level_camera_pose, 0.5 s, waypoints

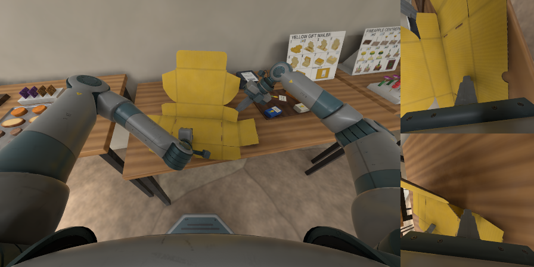R 188 485 534, -52 85 4, 85 52 -8, 0. L -48 525 393, 7 65 75, -5 76 -65, 0. Base. Head 0 51. Camera 541, 0 78 62, 100 0 0
R547621383448585504585552492000 L488631348507565575495576435000 B500500500 E500500

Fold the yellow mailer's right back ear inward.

R533617374472594521595530491000 L488633348507567574494574433000 E501500
